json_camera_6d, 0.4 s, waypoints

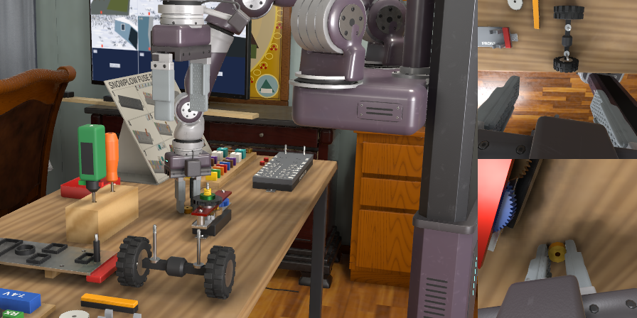R -116 106 1535, -2 98 22, -93 6 -37, 22. L -85 -78 1023, -2 98 22, 42 -19 89, 94. Base. Camera 461, 2 -98 -22
{"right": {"position": [-0.116, 0.106, 1.535], "rotation": [0.378, 0.211, -0.902, -0.926, 0.061, -0.374], "gripper": 0.022}, "left": {"position": [-0.085, -0.078, 1.023], "rotation": [-0.906, -0.108, 0.409, 0.423, -0.193, 0.885], "gripper": 0.094}, "base": [0.000, 0.000, 0.000]}

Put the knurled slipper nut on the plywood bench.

{"right": {"position": [-0.116, 0.107, 1.536], "rotation": [0.378, 0.212, -0.901, -0.926, 0.059, -0.374], "gripper": 0.039}, "left": {"position": [-0.085, -0.077, 1.023], "rotation": [-0.906, -0.109, 0.409, 0.423, -0.193, 0.885], "gripper": 0.094}, "base": [0.000, 0.000, 0.000]}
